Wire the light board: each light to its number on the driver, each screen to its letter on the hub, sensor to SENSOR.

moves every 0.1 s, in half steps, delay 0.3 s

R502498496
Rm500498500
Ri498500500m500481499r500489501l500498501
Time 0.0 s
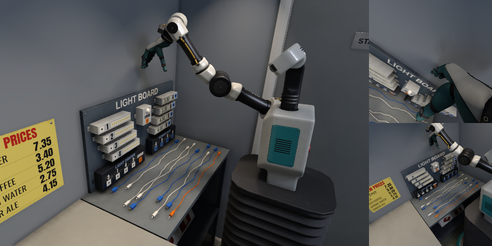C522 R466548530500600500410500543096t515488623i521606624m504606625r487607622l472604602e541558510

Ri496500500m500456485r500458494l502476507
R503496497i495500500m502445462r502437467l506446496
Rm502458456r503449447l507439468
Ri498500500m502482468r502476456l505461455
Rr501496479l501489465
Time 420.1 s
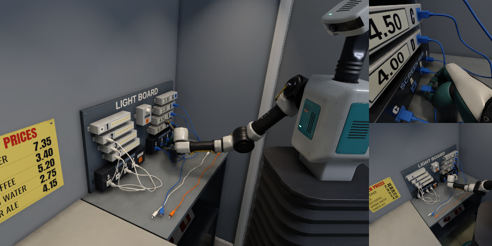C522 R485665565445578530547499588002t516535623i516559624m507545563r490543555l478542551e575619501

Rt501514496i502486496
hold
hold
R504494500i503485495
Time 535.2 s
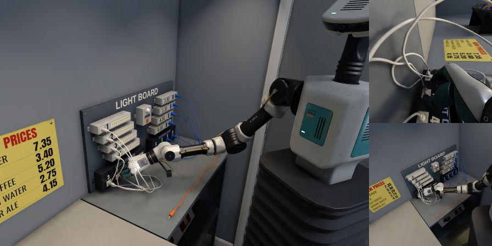C522 R441663479426563522457481412014t515527624i515567625m506544574r490540566l478539560e564620497

hold
hold
R501498498
R504496500t500501500
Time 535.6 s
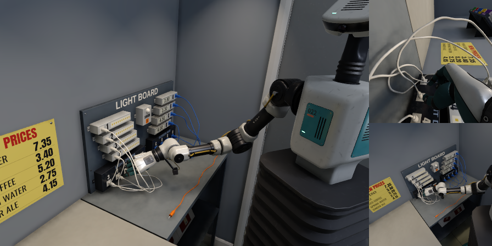C522 R447658476426563522457481412013t515527624i515566625m506544574r490540566l478539560e570621501

R519486506t500506499i500495499m500500499r500500499l500500499
R540476514502496501500t500501500i499500500m500499500r500500499l501500500
R564474505504482502500t501506499i501495499m500500499l501500499
R579482490506468501500t500498500i500501500m500500501r500500501l501500500
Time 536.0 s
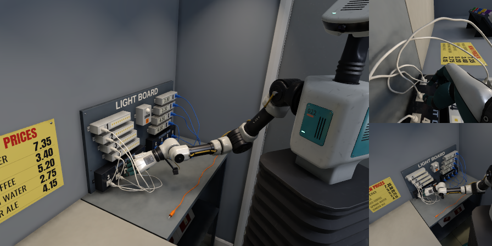C522 R447658476426563522457481412013t515527624i515566625m506544574r490540566l478539560e570620501

R588490474510456502500
R590494466513448501500l500500501
R589498459513444501500
R583498456512446499500
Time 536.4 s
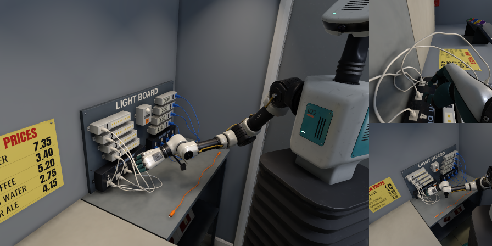C522 R458654477423562516467483407007t515531624i516563625m506543574r490540566l479539559e578615513

R576500453512446499500
R571500449512446499500
R563500443509444500500
R557502440507444499500
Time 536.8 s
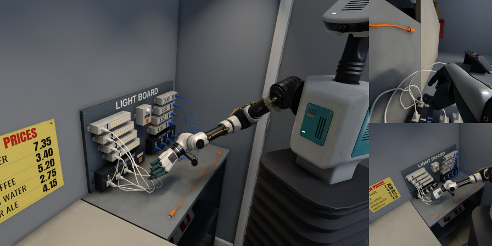C522 R475654469421561494501491400011t515528624i515565625m506543575r490540567l479539560e579599528

R550502442505442498500
R544506445503442497500
R538512449502442496500
R532516453500442496500
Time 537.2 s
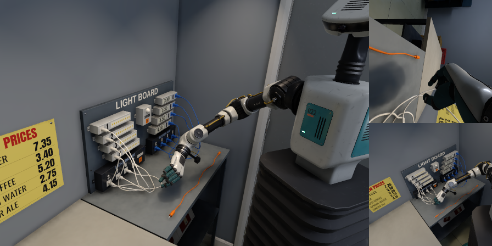C522 R488655458428562470536498407011t515528624i515565625m506543575r490540567l479539560e575592532

R527522459500444496500
R524526467499444497500
R520526476499450497500
R516520483499460497500
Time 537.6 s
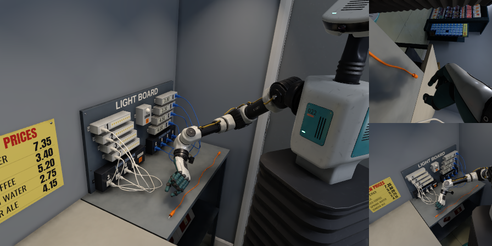C522 R496658448445564447569498427011t515528624i515565625m506543575r490540567l479539560e573603523

R509512491499476497500
hold
R503498499
hold
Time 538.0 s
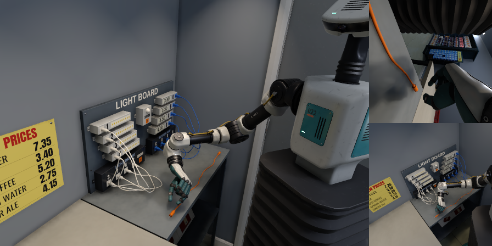C522 R501663442467564431589496454011t515528624i515565625m506543575r490540567l479539560e567614509

R503498499
hold
hold
R499498497
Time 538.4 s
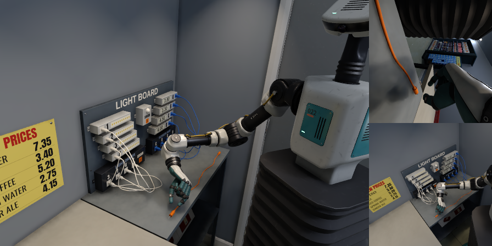C522 R501664442470564429591495458011t515528624i515565625m506543575r490540567l479539560e566615506

hold
hold
hold
R497514492
R492530488
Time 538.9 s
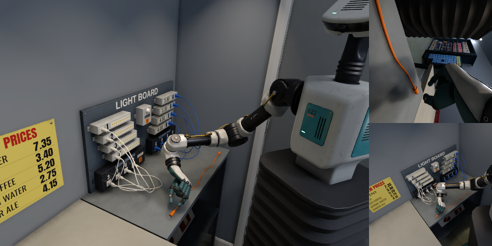C522 R501664442470564429590495458011t515528624i515565625m506543575r490540567l479539560e566615506

R491538485501502498500
R493534490
R498530495
R499522497502500501500
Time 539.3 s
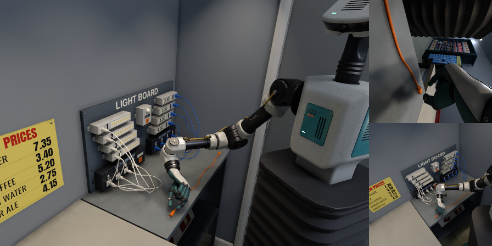C522 R500668440470564429590495458011t515528624i515565625m506543575r490540567l479539560e565617503

R501512498
hold
hold
Rt503500500
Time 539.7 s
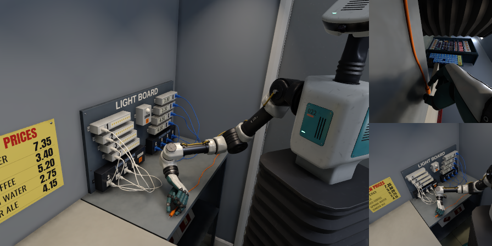C522 R499674440470565430590495457010t514529624i515565625m506543575r490540567l479539560e564620498

Rt503506499i501495499m500500498r500500498l500500499
Rt503514497i502487497m500500497r500500497l500500497
Rt504523493i503479493m500500497
Rt504522492i504479491m500500497r500500497l501500497
Rt504520492i504480491m500500497r500500497l501501497
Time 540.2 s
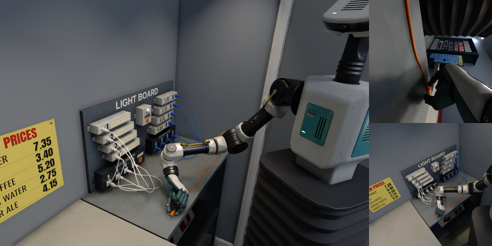C522 R499674440470565430590496457008t513530623i516563625m506543574r490540566l479539559e564620498

Rm500500497r500500497
Rm500500497r500500497l500500498
R502504505i499480491m500500497r500500497l500500498
R502498505m500500497l500500498
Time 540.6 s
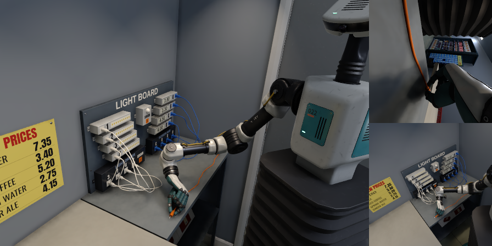C522 R499673439470564429590495457000t514537622i520558624m506543570r490540562l479540555e564620497

R501484503t506519492m500500497r500501497l500501498
R501464498t506516494i502483493m500500497l500501498
R503464497t505509498i501490497
R503478497t504506498i501493498m500501498r499501499l500501499
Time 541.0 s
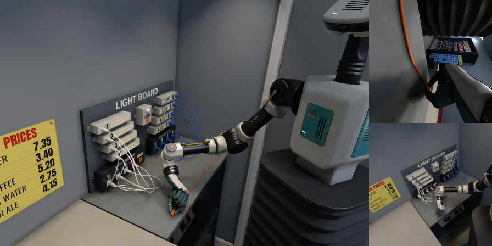C522 R499673440470565430590495457000t513537622i517558624m506544566r490540559l479540553e564620498

Rt502506498i501493498
Rt500509498i501491498m500501499r500502499
hold
hold
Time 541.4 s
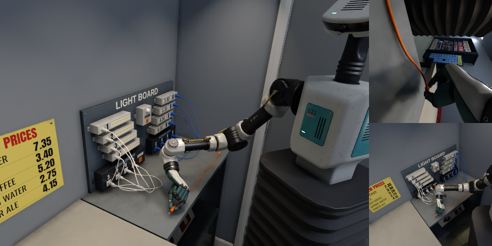C522 R499668440470565430590495457000t517536623i516559624m506544563r490541557l478541551e565618501

R501496494t501510497i502490497 B500500499
R499496488500498500500 B499499497
R499498482 B498498494
R497498477500496500500 B498497491
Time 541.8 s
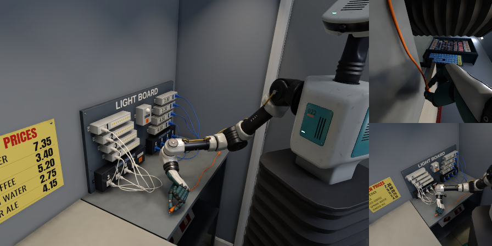C522 R499668440470565430590495457001t516536624i516559625m507545562r490543556l478542551e565618501

R498498471500496500500t500511496i501489496r499501500 B497496489
R494496464499494502500 B496495487
R495498458500494500500 B495495485
R495496456500492500500 B495494483
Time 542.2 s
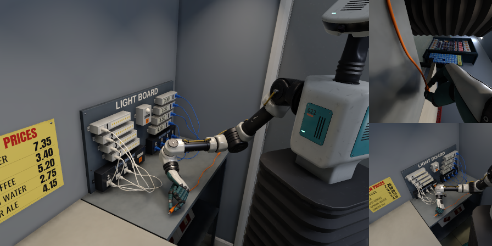C522 R499668439470565430590495457001t516536624i516559625m507545562r490543556l478542551e565619500

R495496447502492501500 B495494481
R492496444502492501500 B494493480
R491498441500492500500 B494493479
R492496439500490500500 B493492478
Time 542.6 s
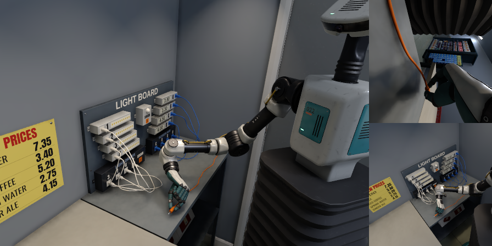C522 R499668440470564430590495457000t515536624i516559625m507545562r490543556l478542551e566622496

R493498438500490500500 B493492476
R493496433500490500500 B493491475
R492496435500490500500t500510497 B493492475
R490496434502490501500 B493492475
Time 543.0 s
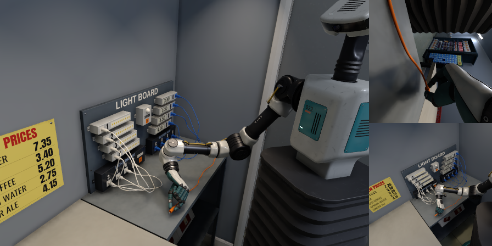C522 R499668439470565430590495457000t515536624i516559625m507545562r490543556l478542551e567624492

R491498432502490501500 B493492475
R493496433502490501500 B493491476
R491496437500490500500 B493492477
R490496439500490500500 B493492477
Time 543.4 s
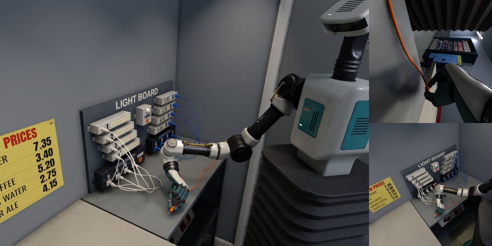C522 R499668440470565430590495457001t515536624i516558625m507545562r490543556l478542551e568623487

R494498440500490500500 B494493478
R494496445500492500500 B494493479
R494496449500492500500 B494494481
R493496453502494501500 B495494483
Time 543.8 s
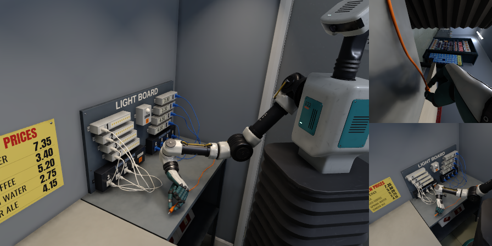C522 R499668440470565430590495457001t514536624i516558625m507545562r490543556l478542551e567620484

R497496459502494501500 B496495485
R496498465500494500500 B496495487
R495498472 B497496489
R499496478500498500500 B498497492
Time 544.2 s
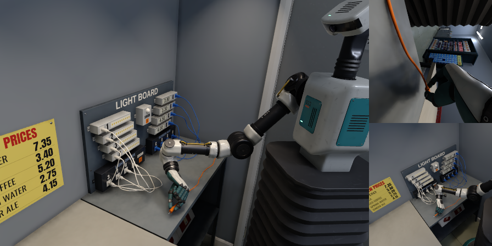C522 R499668440470565430590495457001t514536624i516558625m507545562r490543556l478542551e566617482

R499496482502498501500 B498498494
hold
hold
hold
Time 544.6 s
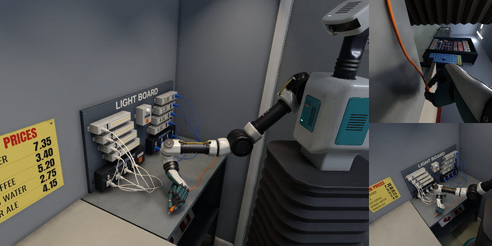C522 R499668440470565430590495457001t514536624i516558625m507545562r490543556l478542551e566614482

Rt500511496
R501496498
hold
hold
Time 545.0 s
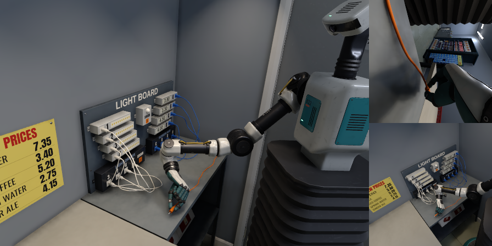C522 R499668440470565430590495457001t514536624i516558625m507545562r490543556l478542551e566613481

R501474507500508500500
R499450517500518500500
R496424533497528501500
R496412542497532501500t502513496i503486495
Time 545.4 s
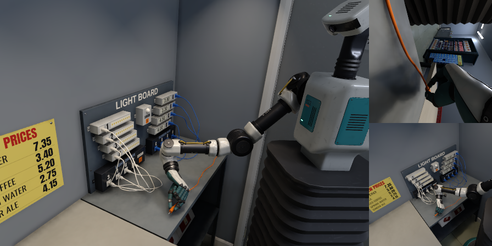C522 R499668440470565430590495457000t513536623i516558625m507545562r490543556l478542551e566613481

R495406550496534500500t502516495i503484494
R491408555496536500500t502518493i503481492
R487414562496536500500t503521492i503479491
R487418569496536500500t504523491i504477490
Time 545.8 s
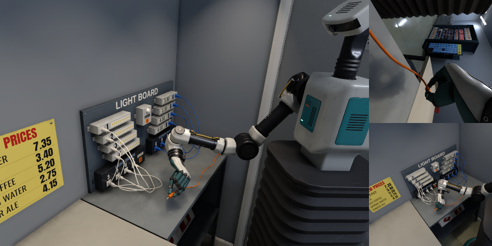C522 R498654447457564437580496441000t513536623i517558625m507545562r490543556l478542551e574620487

R487424573496538498500t505524490i504476489
R487428578497538501500
R485434581497538501500
R485442583497538501500t507521491i501479490
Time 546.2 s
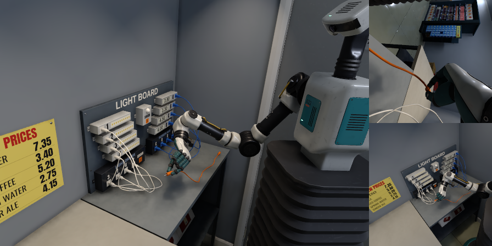C522 R495637460443563447564494423000t512537623i516558625m507545562r490543556l478542551e581623500

R481448586496538500500t509518493i500482492
R482452588496540500500t511515495i500485493
R481458590497540501500t511518493i501482492
R479464591497542501500t510516494i501484493
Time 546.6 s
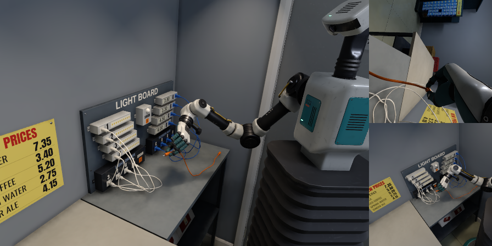C522 R491625477431562463542492409000t508539622i519557625m507545562r490543556l478542551e586621517

R475470594497544501500t507514495i501486494
R473476593497544501500t504512496i502490496
R470482592497546501500t501512496
R465488592497548501500t500514495i502487495
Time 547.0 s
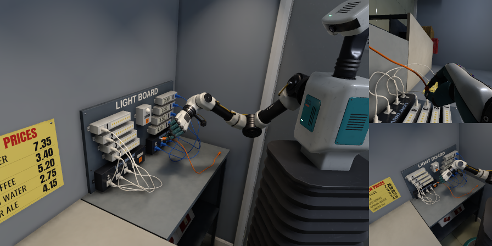C522 R487618496424562482515490402000t516537624i516558625m507545562r490543556l478542551e592614534

R459494587497552501500t500512496i502489496
R454498578497550501500t500514495i502486495
R451500561499536502500t501517494i503484494
R452500549499520502500t501520492i503481492
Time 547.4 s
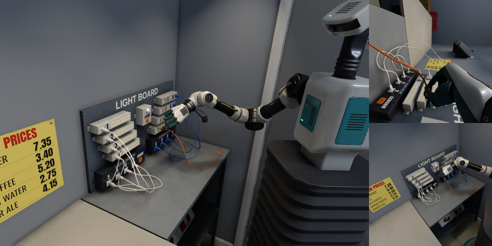C522 R481615516421562505484487402000t517537624i516558625m507545562r490543556l478542551e596609543

R460500530t502522491i504479491
R472498518t500515495i502486495
R486498507t500510497i502490497r500500499
hold
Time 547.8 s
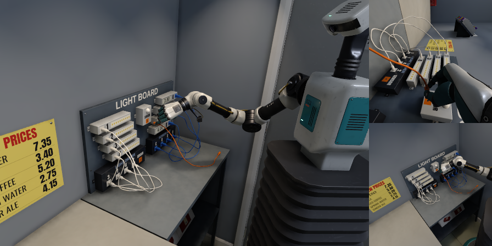C522 R472616529424561520464486408000t516537624i516558625m507545562r490543556l478542551e592610540

hold
Rt500511496
hold
hold
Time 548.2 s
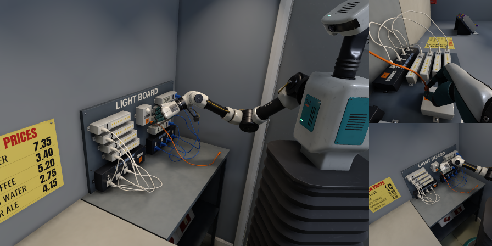C522 R469616531424561521464486408000t516536624i516558625m507545562r490543556l478542551e589609538

hold
R503494497
hold
hold
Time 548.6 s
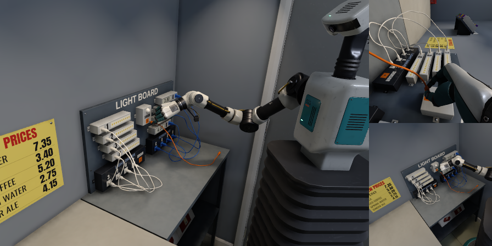C522 R469616531424561521464486408000t515537624i516558625m507545562r490543556l478542551e589609538

hold
R499496497500502496500
R496496498499506493500
R494494499497506492500
R496496500499506493500
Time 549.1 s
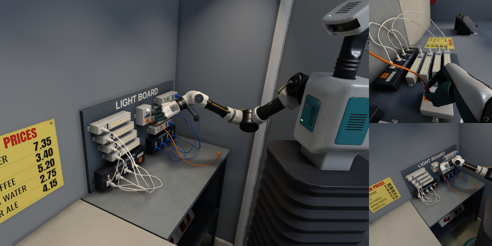C522 R469616531424561521464486408000t515537624i516558625m507545562r490543556l478542551e589609538

R495494502500504496500
R493496501
R493496501
R493496501
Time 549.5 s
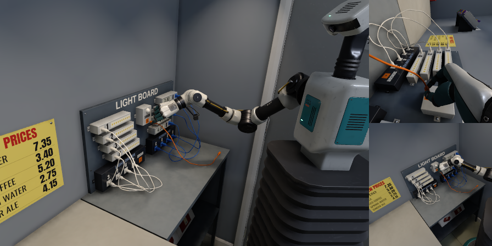C522 R468616531427565522460486409000t515537624i516558625m507545562r490543556l478542551e586609536

R495496502
R495496502
hold
Rt500513496i502487495
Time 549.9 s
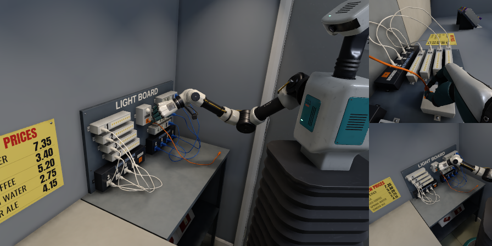C522 R466616532428566523459487410000t515537624i516558625m507545562r490543556l478542551e584609535

Rt500515494i502484493
Rt501518493i503482492
Rt501521491i503480491
R498496499t502524490i504478490
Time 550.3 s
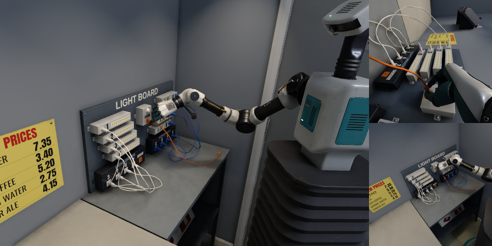C522 R466616532428566523459487410000t515537624i516558625m507545562r490543556l478542551e583609535

Rt502524489i504477489
hold
hold
R496496498
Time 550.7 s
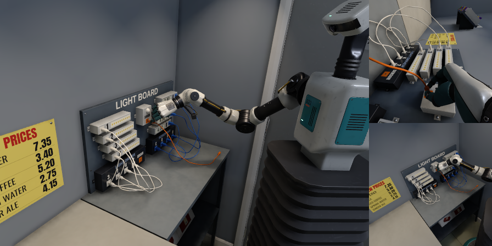C522 R466616532428566523459487410000t515537624i516557624m507545562r490543556l478542551e583609535

R494496499
R491496500
R490496502
R490496502
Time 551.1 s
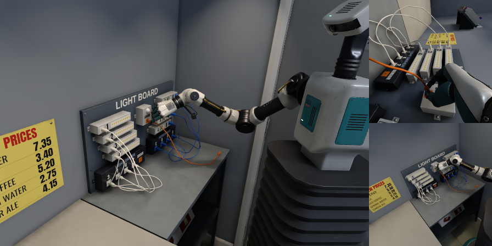C522 R466616532428566523459487410000t515538623i518557625m507545562r490543556l478542551e583609534

R490498502
hold
hold
hold
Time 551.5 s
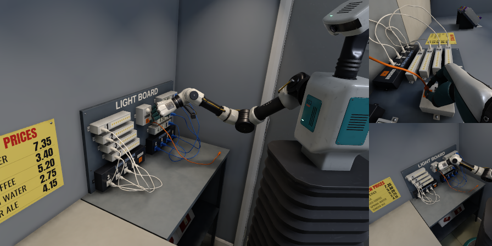C522 R465615533428566523459487410000t515538623i518557625m507545562r490543556l478542551e582608534

R496498498t501512496i501488496
R499498497t501500500i500499500
Rt500498500i500502500
R501498498499500502500t500497500i500502500
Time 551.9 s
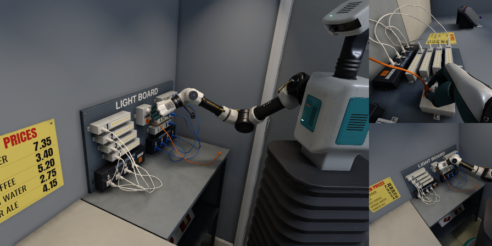C522 R464615533428566523459487410000t515538623i518557625m507545562r490543556l478542551e582608534

R507500494498502504500
R515502491496502505500i500501500
R520504489495504506500
R520502489495504506500i500499500
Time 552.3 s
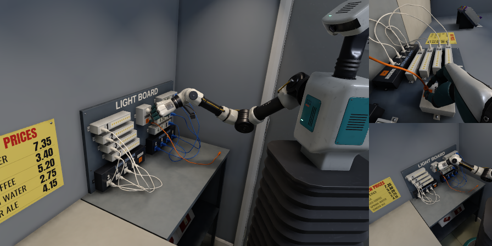C522 R464615533428566523459486410002t515535623i517560625m507545562r490543556l478542551e582608534

hold
R505498494499500502500t500498500i499501500m500499504r500499502l500499501
Rt500497501i499502500m500498507r500498506l501498505
Ri498503500m500499509r500499504l500499504
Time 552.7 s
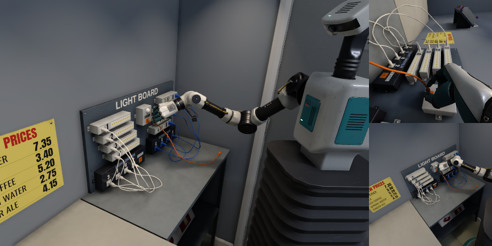C522 R467617531426564523457482411004t515534623i517560625m507545562r490543556l478542551e587610536

Rr500497504l500499503
R503496499t500505500i499497500m500501505r500499506l501499505
R500496500t500505500
R497496501t500505500i500496500
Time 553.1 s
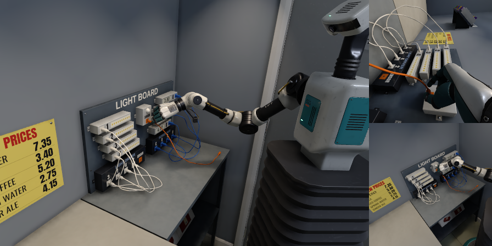C522 R467617531426563522457481411006t515531624i516562625m507543569r490541560l478540555e588611536

R498496499t500504500i501496500l500500501
Rt500499500i501496500
R501496498499500502500t500505498i501495498
Rt501513495i502488495m500500498r500500498l500501498
